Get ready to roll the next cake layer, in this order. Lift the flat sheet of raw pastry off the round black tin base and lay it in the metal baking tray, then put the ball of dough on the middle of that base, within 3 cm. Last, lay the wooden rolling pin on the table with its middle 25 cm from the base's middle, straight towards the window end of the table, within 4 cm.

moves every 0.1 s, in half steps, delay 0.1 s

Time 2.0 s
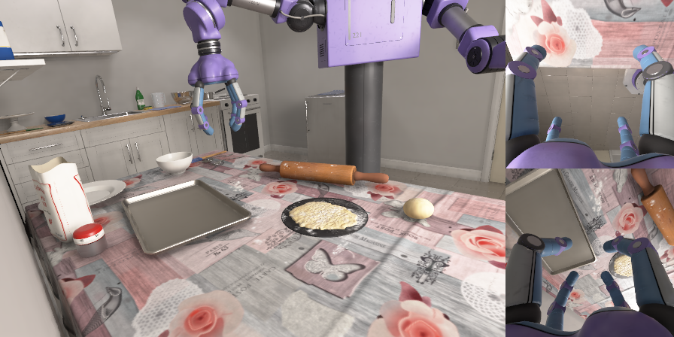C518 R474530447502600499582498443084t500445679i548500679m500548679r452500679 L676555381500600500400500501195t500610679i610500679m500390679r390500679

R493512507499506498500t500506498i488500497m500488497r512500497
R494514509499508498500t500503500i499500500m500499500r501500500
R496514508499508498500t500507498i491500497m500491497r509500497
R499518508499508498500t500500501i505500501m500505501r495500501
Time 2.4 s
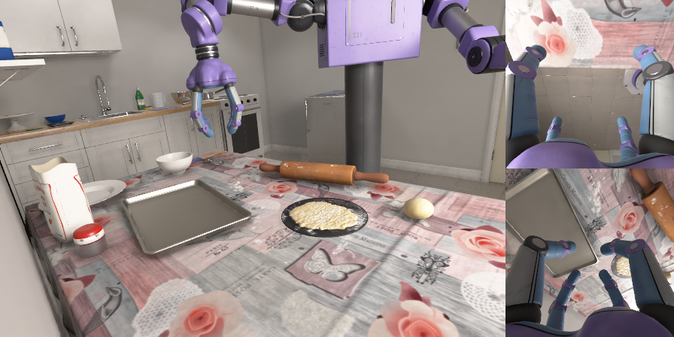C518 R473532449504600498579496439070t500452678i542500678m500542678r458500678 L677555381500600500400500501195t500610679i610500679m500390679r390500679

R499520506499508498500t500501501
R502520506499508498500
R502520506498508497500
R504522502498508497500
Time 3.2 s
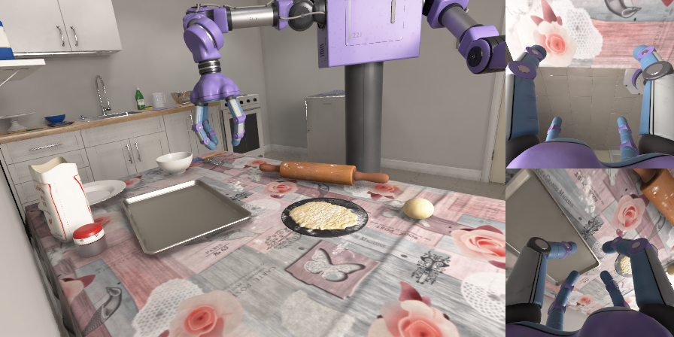C518 R475541450507600495570491429072t500454679i546500679m500546679r454500679 L677555381500600500400500501195t500610679i610500679m500390679r390500679

R519524492498510497500
R521524488497508500500
R522522486496510498500
R526520484495510496500
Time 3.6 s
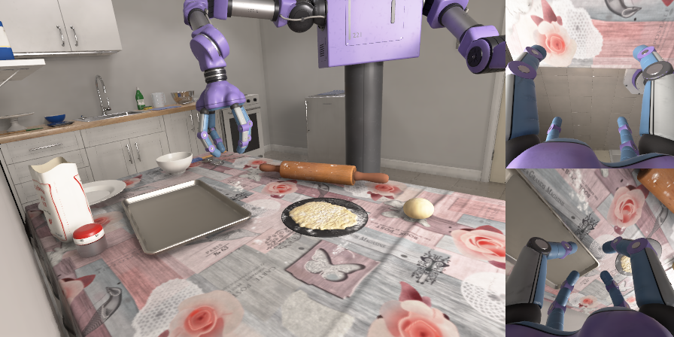C518 R479547448508599492565489425072t500454679i546500679m500546679r454500679 L677555381500600500400500501195t500610679i610500679m500390679r390500679

R529520482495510496500
R532520479498510497500
R535518477498510497500
R536514474495510496500
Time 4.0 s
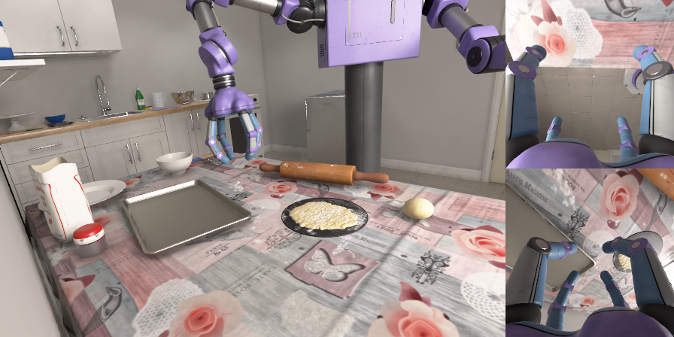C518 R485551444509599489558486420072t500454679i546500679m500546679r454500679 L676555381500600500400500501195t500610679i610500679m500390679r390500679

R539512475493510497500
R542510472495510496500
R545508470496510498500
R545504470496510498500
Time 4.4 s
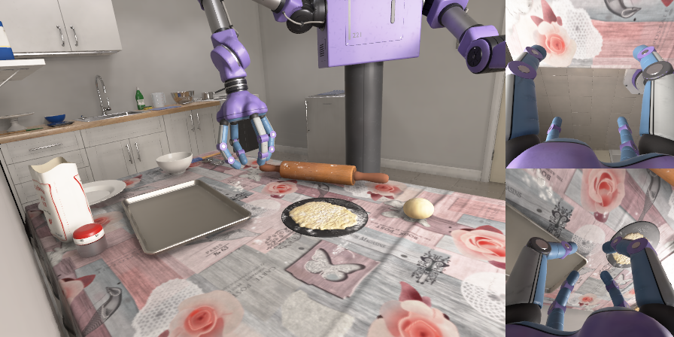C518 R494554438510598485551482416072t500454679i546500679m500546679r454500679 L676555381500600500400500501195t500610679i610500679m500390679r390500679

R545502470495510496500
R545500470495510496500
R547498469495510496500
R548494471495510496500
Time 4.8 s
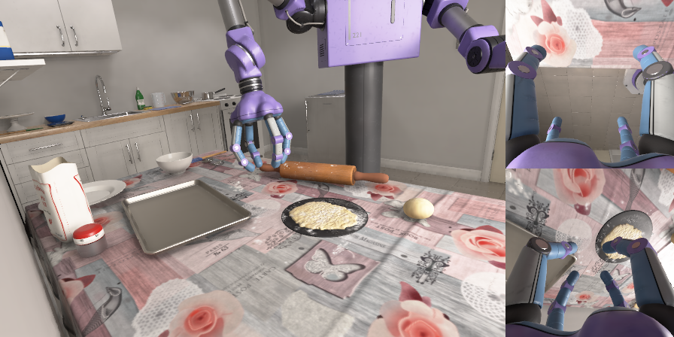C518 R504554431510598481544478413072t500454679i546500679m500546679r454500679 L676555381500600500400500501195t500610679i610500679m500390679r390500679

R548492471496510498500
R546490472496508498500
R543488474496508498500
R539488475496508498500
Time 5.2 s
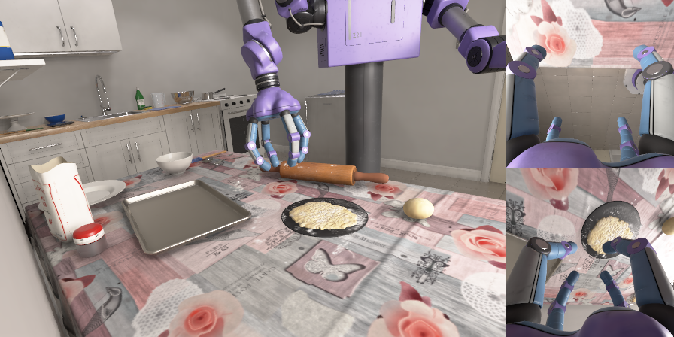C518 R514552425510597478538475411072t500454679i546500679m500546679r454500679 L677555381500600500400500501195t500610679i610500679m500390679r390500679

R538488478497508500500
R538486478501510504500
R540486476505510511500
R548484471507512513500
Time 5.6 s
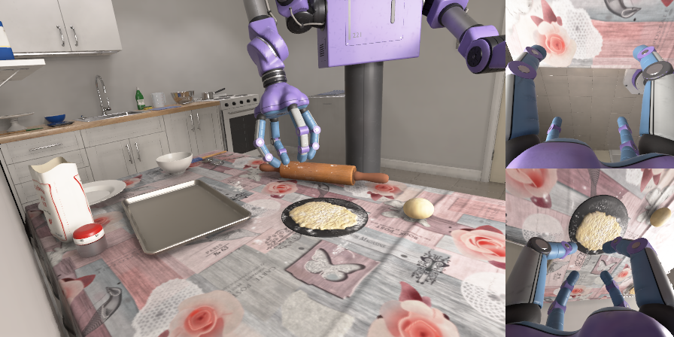C518 R519550422513595472533469411072t500454679i546500679m500546679r454500679 L677555381500600500400500501195t500610679i610500679m500390679r390500679

R559478465508516514500
R569472458509520516500
R578466454508522519500
R585460451510524520500
R592456446510528520500
R598450444509530523500
R603446441510532525500
R607442440
R611440438511534526500
R612436437
R615434437510536527500
R617434436
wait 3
R617440440513536525500
R616448446516536523500
R615454452520534520500
R617456453521534519500
hold
hold
R586468465515526514500
R557480476510518510500
R531490488506508505500
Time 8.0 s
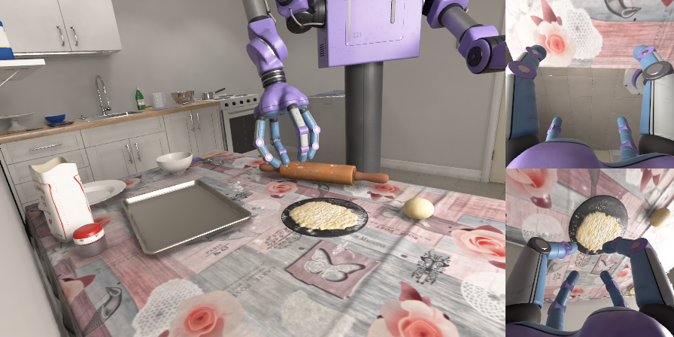C518 R519550422514595472533469411072t500454679i546500679m500546679r454500679 L676555381500600500400500501195t500610679i610500679m500390679r390500679

R504494499503502500500
R480480524509502499500
R462456547518506494500
R459440564521508492500
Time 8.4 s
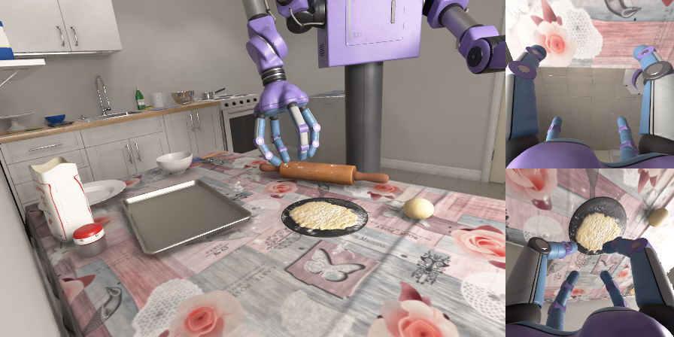C518 R518548424515596474532471410072t500454679i546500679m500546679r454500679 L677555381500600500400500501195t500610679i610500679m500390679r390500679

R462438567523508494500
R463442568522506496500
R461442570523506498500
R462446567521504502500
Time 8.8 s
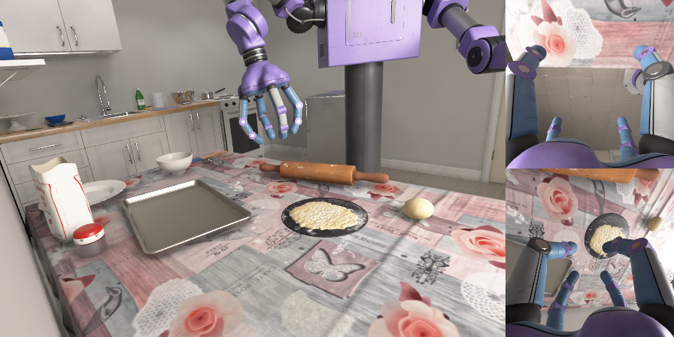C518 R510535438518598488525483405072t500454679i546500679m500546679r454500679 L677555381500600500400500501195t500610679i610500679m500390679r390500679

R460450561517502507500
R458454555514502512500
R455458544512502516500
R458462530507502520500
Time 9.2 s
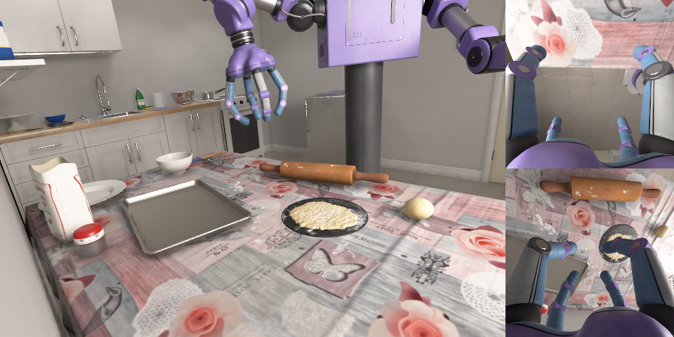C518 R501524451514599498523495403072t500454679i546500679m500546679r454500679 L676555381500600500400500501195t500610679i610500679m500390679r390500679

R458464518501502522500
R468474511500502517500
R485488506
hold
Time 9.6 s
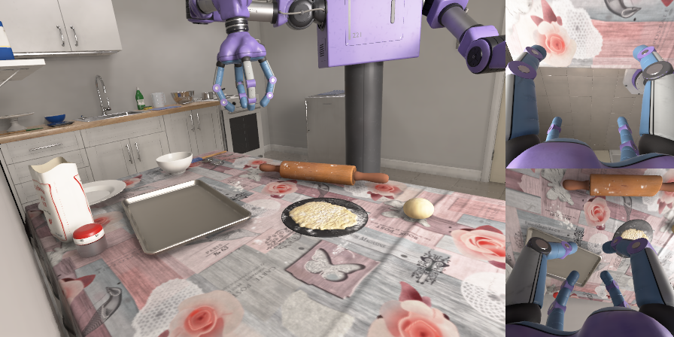C518 R493517455502600499522499402072t500454679i546500679m500546679r454500679 L676555381500600500400500501195t500610679i610500679m500390679r390500679

hold
hold
hold
R482532481492502499500
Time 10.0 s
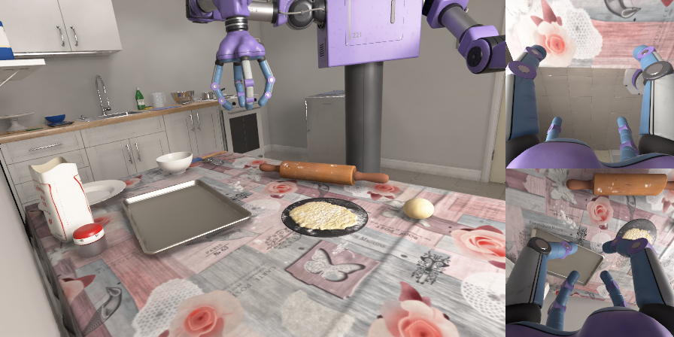C518 R492517456500600500522500402072t500454679i546500679m500546679r454500679 L676555381500600500400500501195t500610679i610500679m500390679r390500679

R466564460485504496500
R463580452480504497500
R466576456480500502500
R466574456478498504500
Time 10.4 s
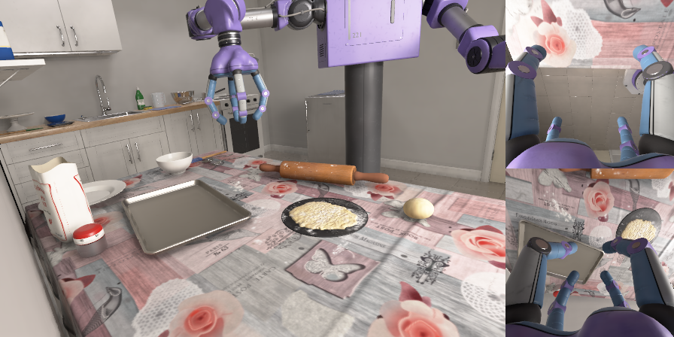C518 R487527449502600492520492402072t500454679i546500679m500546679r454500679 L676555381500600500400500501195t500610679i610500679m500390679r390500679

R462572458476496505500
R472562471482500503500
R485552486491504501500
R499544488497508500500
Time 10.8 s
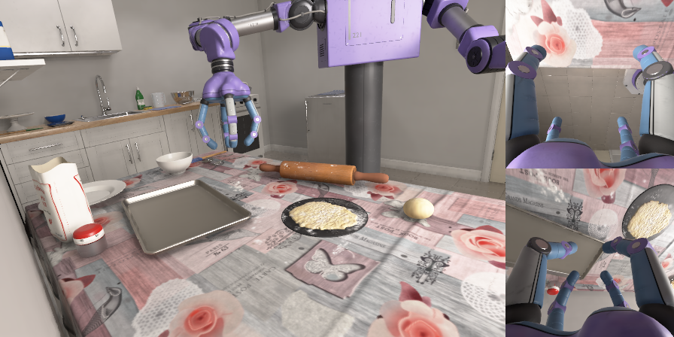C518 R479542441500598479522479405072t500454679i546500679m500546679r454500679 L677555381500600500400500501195t500610679i610500679m500390679r390500679

R511540487
R520536486500504503500
R528536485500504503500
R539534479501504502500
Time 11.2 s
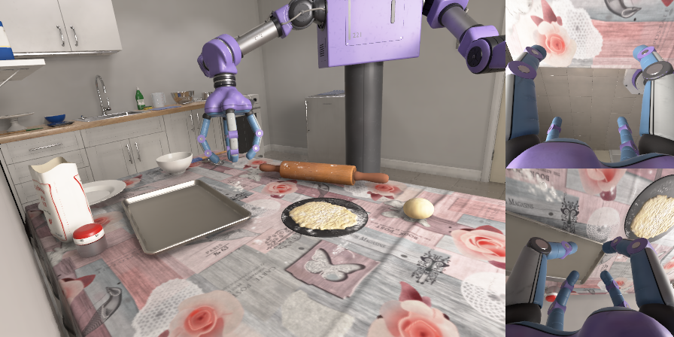C518 R481551439500597478518478404072t500454679i546500679m500546679r454500679 L677555381500600500400500501195t500610679i610500679m500390679r390500679

R546534475
R555530470503502500500
R566526468
R578518464
